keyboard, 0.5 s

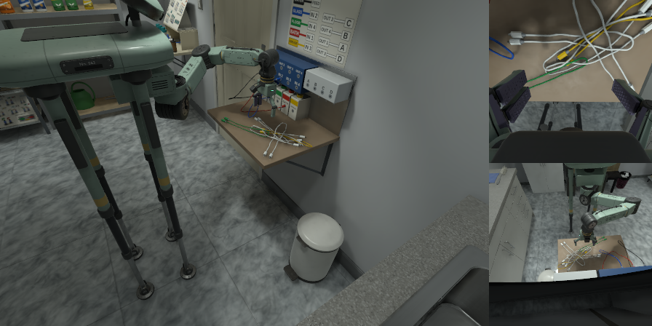R 113 564 1097, 1 100 2, 51 1 -86, 120. Base. Camera 1495, 2 63 78, 100 -2 0

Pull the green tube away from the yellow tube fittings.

> a12 f11 s14 k1 j1
